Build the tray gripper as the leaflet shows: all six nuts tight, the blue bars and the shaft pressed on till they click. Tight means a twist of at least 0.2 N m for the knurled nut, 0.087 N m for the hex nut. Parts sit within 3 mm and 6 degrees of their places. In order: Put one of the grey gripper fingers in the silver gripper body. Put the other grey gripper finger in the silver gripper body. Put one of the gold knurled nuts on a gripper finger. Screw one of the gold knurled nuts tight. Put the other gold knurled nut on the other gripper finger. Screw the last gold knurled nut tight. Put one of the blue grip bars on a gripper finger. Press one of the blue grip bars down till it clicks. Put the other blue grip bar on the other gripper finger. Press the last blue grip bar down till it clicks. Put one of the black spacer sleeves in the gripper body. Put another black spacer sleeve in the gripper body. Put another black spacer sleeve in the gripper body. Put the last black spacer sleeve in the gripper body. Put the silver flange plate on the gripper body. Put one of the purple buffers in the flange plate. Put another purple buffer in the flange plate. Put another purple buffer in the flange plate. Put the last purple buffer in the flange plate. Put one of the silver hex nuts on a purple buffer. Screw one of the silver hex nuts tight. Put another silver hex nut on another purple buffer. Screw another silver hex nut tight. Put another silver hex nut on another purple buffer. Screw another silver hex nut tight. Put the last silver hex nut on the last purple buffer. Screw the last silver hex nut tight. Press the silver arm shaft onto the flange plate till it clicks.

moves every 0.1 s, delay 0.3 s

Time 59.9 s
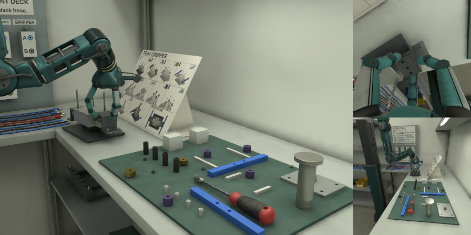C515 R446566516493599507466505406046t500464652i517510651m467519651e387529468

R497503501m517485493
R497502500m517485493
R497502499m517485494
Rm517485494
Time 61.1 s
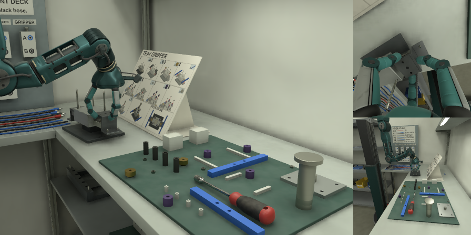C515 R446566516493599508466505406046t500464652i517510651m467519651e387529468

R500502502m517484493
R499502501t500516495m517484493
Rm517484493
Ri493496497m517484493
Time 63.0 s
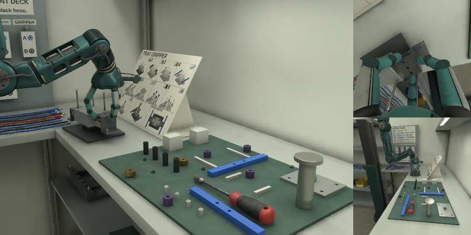C515 R445567516493599507466504406046t500465652i517510651m466520651e387529468

R502500497t499516495m519482492
R503500498t499516495i494497497m518482492
R504499499t499516495m518482493
R505499500m517483493
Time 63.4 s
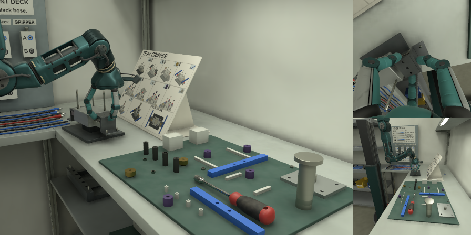C515 R445567516493599507466504406046t500464652i517510651m466520651e386529468

R505500502t499517494m517483493
R504500503i494497498m517483493
R502499502i494497498m517482493
R500499500t499516495i494497498m517482493
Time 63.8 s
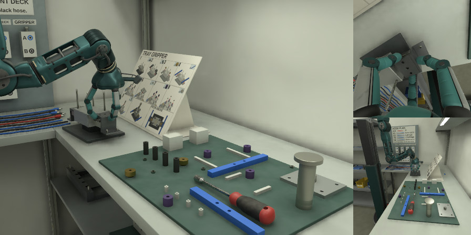C515 R446567516492599507466504406046t500465652i517510651m466520651e387529468

Rt499515495i493497497m517482493
Rt499515495i493497497m517482493
Rt499515495i493498497m517482493
Rt499516495i493498497m517482493
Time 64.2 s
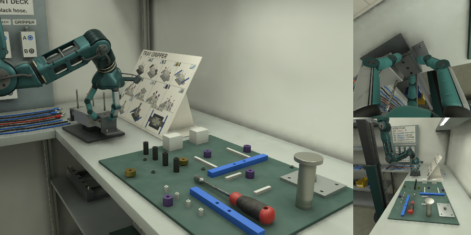C515 R446567516492599507466504406046t500465651i517510652m466520651e387529468

Rt499515495i493498497m517482493
R500502500499501499500t499515495i494498497m517482493
R500506500497501496500t499515495i494498497m517482493
R500509500495500495500i494498497m517482493
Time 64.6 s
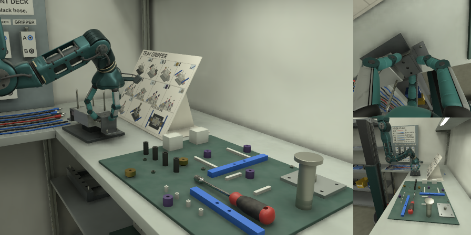C515 R446567516493599507466504406046t500465651i517510651m466520651e387529468

R500509500495500495500t499516495i494498498m517482493
R500506500497500496500t499515495i494498498m517482493
Ri494498498m517482493
Rt499515495i493498497m517482492
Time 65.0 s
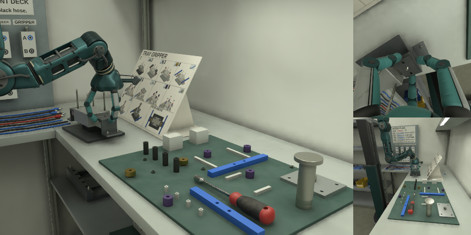C515 R446569516497600502466501406046t500465651i517510651m466520651e385529468

Rt499516495i493498497m517482493
Rt499516495i493499497m517482493
R501500500499500500500t500508498i497499499m509491498
Rt500500499i500500501m500500501
Rt500499500i501501500m499500500
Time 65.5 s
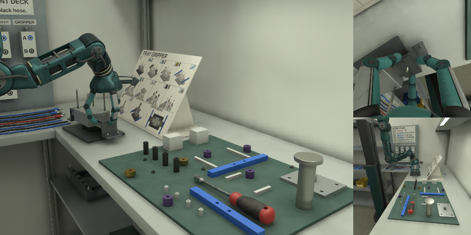C515 R445570516500600501466501406046t500465651i517510651m466520651e384529467

Rt500499500i501501500m499501500
Rt500498500i502501499m499501499
Rt500498500i503502500m499501500
Rt500491500i512507500m493504500
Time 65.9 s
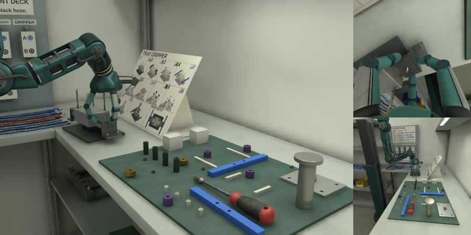C515 R446570516500600500466500406049t500463651i518510652m464521652e385529467

Rt500490501i519511501m489506501
Rt500492501i519511501m491505501
Rt500497500m497502500
Ri507504500m502499500
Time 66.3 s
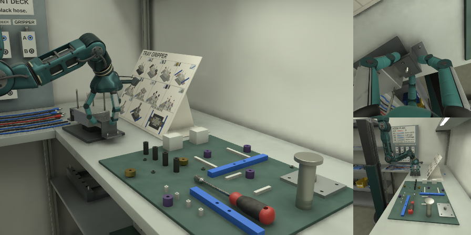C515 R446570516500600500466500406056t500460652i521512652m462522652e385529467

Rm504498500
Rm504498500
Rt500500501m504498500
hold
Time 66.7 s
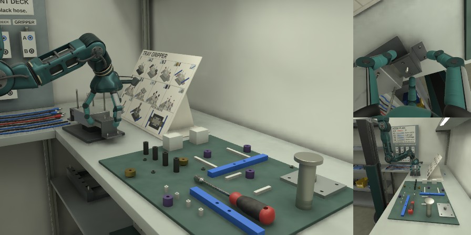C515 R446570516500600500466500406081t500453652i539523653m454526652e385529467

hold
hold
R500490500t500506500i495497500m505497500
R500478500t500511500i490494500m509495500
R500464500t500512500i490494500m510494500
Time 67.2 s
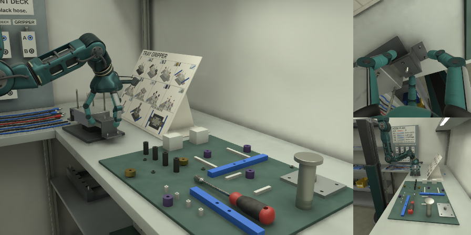C515 R446570516500600500466500406078t500452653i541524652m459524653e384529467

R501454499t500513500i489494500m511494500
R505449495500501500500t500505499i495497499m505497499
R512451490500503500500t500515495i482489493m518489493
R524466478500507501500t500503500i497498500m503498500
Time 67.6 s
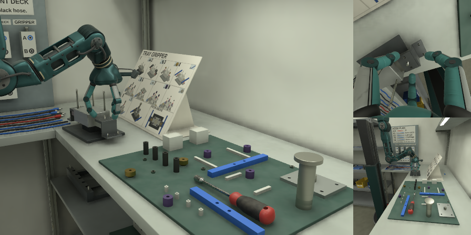C515 R446562516500600500466500406061t500462653i533519653m466520653e387529469

R535484468500511501500t500509498i490494497m510494497
R542499462499512501500t500516494i482489491m519489491
R544505462499511500500t500497501i504502502m496502502
R544511464500510500500
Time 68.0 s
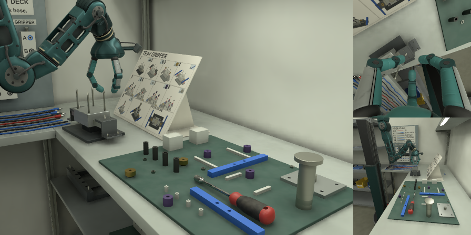C515 R451543512501600501462501408031t500475650i520512649m479512649e397528473

R544516467500509500500t500487505
R543521469499508499500
R543524470499508499500
R542525470499508499500
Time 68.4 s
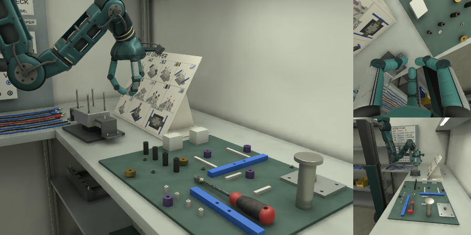C515 R468545496499600501447500415028t500476651i518511650m481511650e407526471

R540525468500507499500
R530524463500508499500
R516523459499509499500
R497519459499509499500
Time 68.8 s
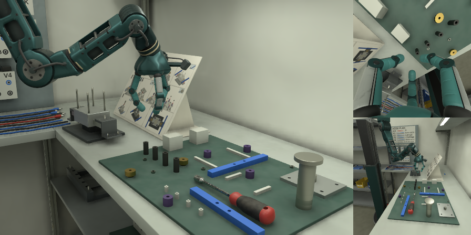C515 R486554483499600500438500422042t500471653i525514652m475515653e415523467

R482515460500508499500
R472510463500508499500
R469508466499507499500
R468507467499507500500
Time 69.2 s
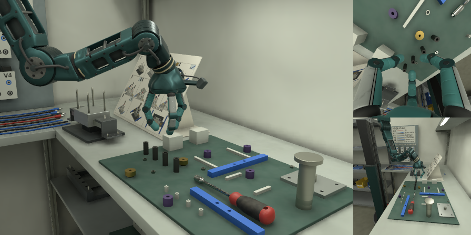C515 R493563467499600500429499430042t500471653i525514652m475515653e417522462

R469508468500506500500
R474506473500505500500
R480505480499504501500
R490502489
